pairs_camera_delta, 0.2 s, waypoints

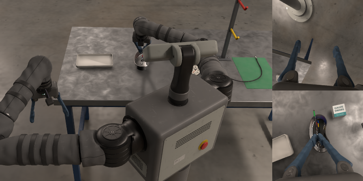R 35 -242 1830, 3 38 92, 99 12 -8, 1. L -358 105 1274, -4 77 64, -96 15 -24, 124. Camera 1090, 4 -77 -64

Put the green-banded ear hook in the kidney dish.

R: position x=-3 y=+48 z=+36 rotation rx=-5.4 ry=-0.7 rz=+0.5 grip=-1 | L: position x=+0 y=+0 z=+0
